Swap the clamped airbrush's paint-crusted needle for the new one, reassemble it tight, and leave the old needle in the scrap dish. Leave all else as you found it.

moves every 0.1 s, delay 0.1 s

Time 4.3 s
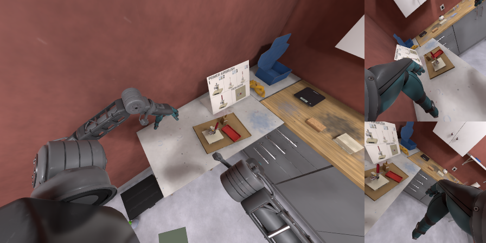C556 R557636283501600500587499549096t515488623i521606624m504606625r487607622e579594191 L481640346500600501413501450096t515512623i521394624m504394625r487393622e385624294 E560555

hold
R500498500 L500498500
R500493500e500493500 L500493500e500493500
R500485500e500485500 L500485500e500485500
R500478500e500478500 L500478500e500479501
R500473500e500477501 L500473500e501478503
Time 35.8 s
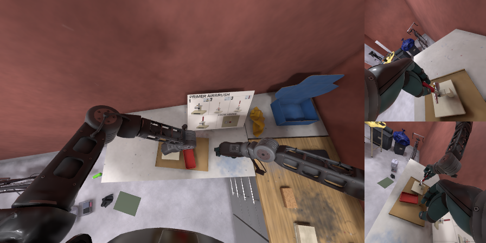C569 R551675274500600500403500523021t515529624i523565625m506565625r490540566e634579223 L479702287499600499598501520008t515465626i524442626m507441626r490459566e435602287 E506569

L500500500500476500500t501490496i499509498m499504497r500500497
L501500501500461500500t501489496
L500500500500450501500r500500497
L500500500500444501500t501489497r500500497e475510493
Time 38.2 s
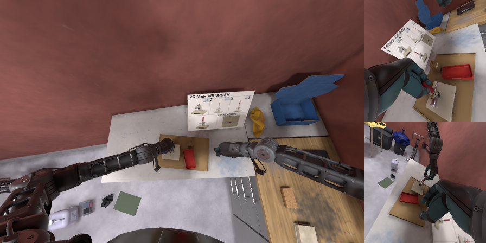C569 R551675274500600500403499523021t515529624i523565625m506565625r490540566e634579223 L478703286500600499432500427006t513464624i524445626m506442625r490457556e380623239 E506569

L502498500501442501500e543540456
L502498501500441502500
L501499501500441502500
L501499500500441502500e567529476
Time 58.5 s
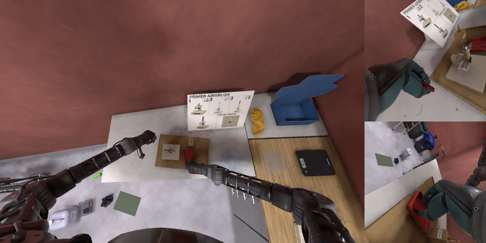C569 R516731268490584553402500482018t515531624i525566626m506561625r490541562e605629222 L446720303500600501443501418005t515463624i524443625m506443625r489457556e378624230 E506569

R497459513483527500500i500499500r500500502
R498460521482532501500i500499500
R497463530482536504500e499501501
R497467538483539506500e493506503
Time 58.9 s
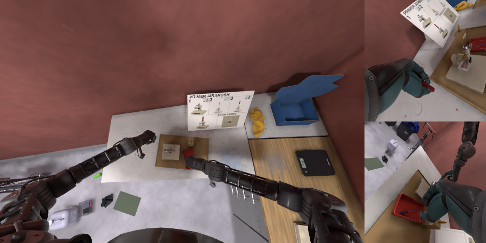C569 R516716272506594534402499519022t515528624i524566626m506565625r490541565e609625223 L446720303500600501443501418005t515463624i524443625m506443625r489457556e378624230 E506569

R498474543485540508500
R498481543488539508500
R499491541491535508500
R499499538494530507500
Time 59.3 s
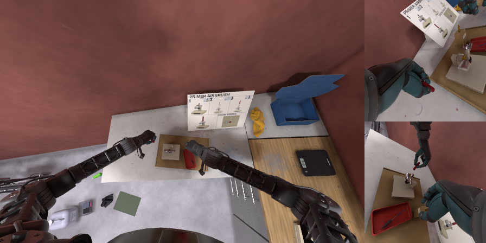C569 R515704287507599508426499568022t515528624i524565625m506565625r490541566e604629223 L446719303500600501443501418005t515463624i524443625m506443625r489457556e377624230 E506569

R500503529496521505500
R500503518498514503500
R500502509500507501500
hold
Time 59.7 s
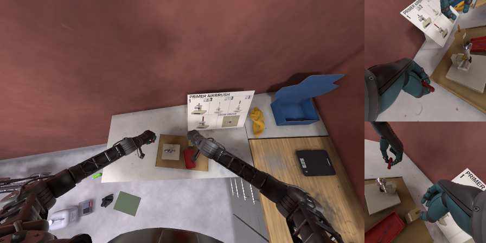C569 R515704299500600500452500588022t515528624i524565625m506565625r490541566e597634224 L446719303500600501443501418005t515463624i524443625m506443625r489457556e377624230 E506569

R500500501
Lt500488496i498507497
R500501500
R501504499
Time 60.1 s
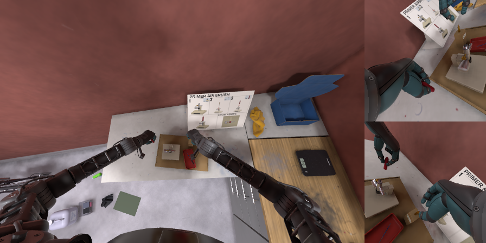C569 R515705300500600501454500589022t515528624i524565625m506565625r490541566e596635224 L446719303500600501443501418005t515463624i524443625m506443625r489457556e377624230 E506569

R501508499
R502515500
R502520500
R501523499e494502501
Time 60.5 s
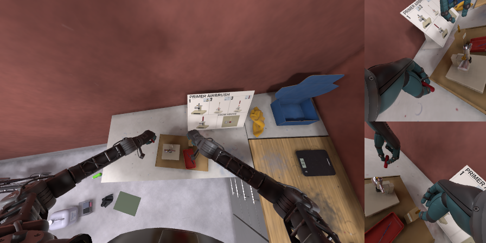C569 R515708300500600501454500589022t515528624i524565625m506565625r490541566e595635223 L446719303500600501443501418006t515463624i524442624m506443625r489457556e377624230 E506569

R500522499
R500517501
R500511500
R500505500
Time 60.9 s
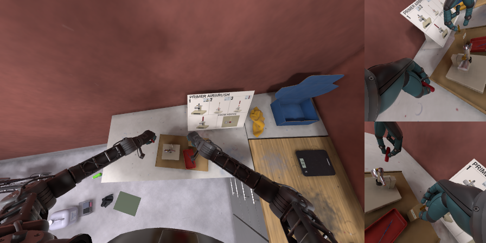C569 R516717299500600500454500589022t515528624i524565625m506565625r490541566e592636223 L446720303500600501443501418006t515463624i524442624m506443625r489457556e378624230 E506569

hold
hold
hold
Rt500505500i500495500m501495500
hold
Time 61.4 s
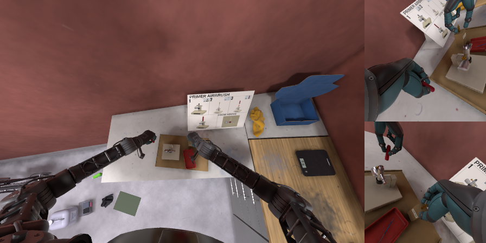C569 R516718299500600501454499589022t515529624i524565625m506565625r490541566e592637223 L446720303500600501443501418006t515463624i524442624m506443625r489457556e378624230 E506569

Rt500505500i500495500m500495500
Rt500504500i500495500m500494500
Rt500504500i500495500m500495500
Rt500504500i500495500m500494500
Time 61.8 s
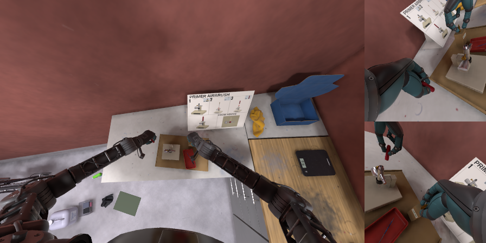C569 R516718299500600501454499589008t515535624i524558626m506557626r490541566e592637223 L446720303500600501443501418006t515463624i524442624m506443625r489457556e378624230 E506569

Rt500504500i500494500m500494500
Rt500504500i500497500m500495499
R500499499t500505500i499500499
R500497499t500501499i499497499
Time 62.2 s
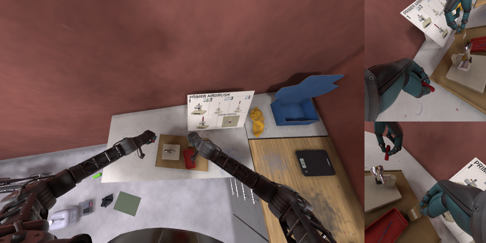C569 R516718300500600501454499589000t515539625i524554626m507553626r490541566e592637223 L446720303500600501443501418006t515463624i524442624m506443625r489457556e378624230 E506569

R500491499t500503498i499495498m499496498r500500499
R500484500r500500497
R500476500t500503499i499495499m500496499
R500469500r500500497
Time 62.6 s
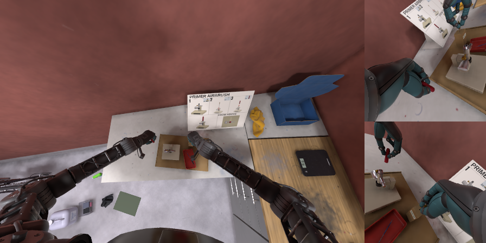C569 R516714299500600501454499589000t515540624i524553625m506551625r490541564e593636223 L446720303500600501443501418006t515463624i524442624m506443625r489457556e378624230 E506569

R501465500m500498499
R500463500
R500464500r500501499
R498464500500498500500
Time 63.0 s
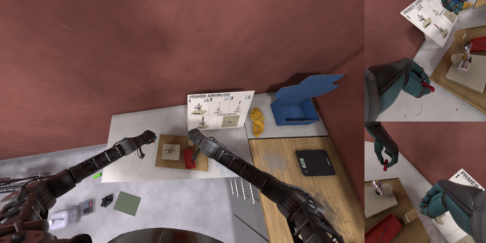C569 R516699299500600501454499589000t515539624i524552626m506550625r490541561e598633224 L446720303500600501443501418006t515463624i524442624m506443625r489457556e378624230 E506569

R493469497500494500500
R483477493500488500500e504492514
R472487488500481500500
R464494486500475500500
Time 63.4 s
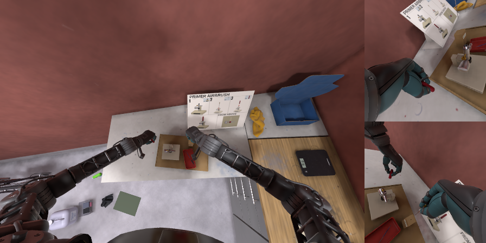C569 R511688297500600501444499583000t515539624i524552626m506550625r490542561e601630227 L446720303500600501443501418006t515463624i524442624m506443625r489457556e378624230 E506569

R459499483499472500500
R457501482499470500500
R458501482500471501500
R460500483500472501500
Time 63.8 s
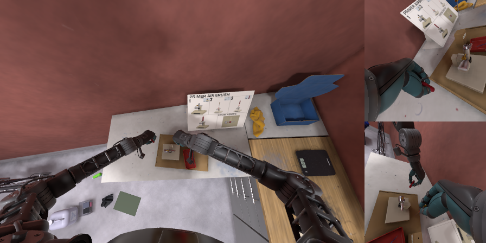C569 R494687291500600500416500555000t515539624i524552626m506550625r490542561e596628236 L446720303500600501443501418006t515463624i524442624m506443625r489457556e378624230 E506569

R466500486500476501500
R475500491500483500500
R487501494500490500500
R495500497
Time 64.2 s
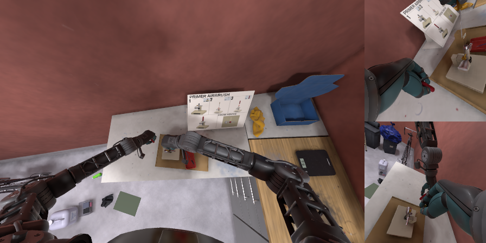C569 R482688286500600501404500528000t515539624i524552626m506550625r490542561e588627245 L446720303500600501443501418006t515463624i524442624m506443625r489457556e378624230 E506569

hold
hold
R500500500
R500501499
R500502499
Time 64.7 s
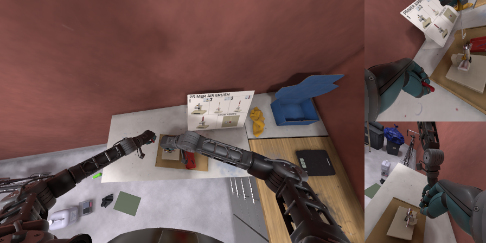C569 R481687285500600501403499526000t515539624i524552626m506550625r490542561e587626246 L446720303500600501443501418006t515463624i524442624m506443625r489457556e378624230 E506569

R499503498
R498505498
R498505497
R499504498
